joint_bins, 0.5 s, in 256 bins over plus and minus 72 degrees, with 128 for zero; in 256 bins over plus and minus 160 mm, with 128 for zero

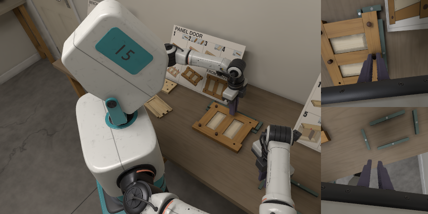R joints 114 52 -110 107 -76 85 49, 442 -250 137, 1 0 -100, 4 -100 0, 18. L joints 87 23 -90 72 -92 87 -12, 555 131 48, 0 0 -100, 87 48 0, 11. Torso joints 362. Base. Camera 92 -547 994, 13 67 -73, 93 -34 -15

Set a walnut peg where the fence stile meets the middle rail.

128 128 128 128 128 128 128 35 127 128 128 128 127 127 128 45 128 128 128 128
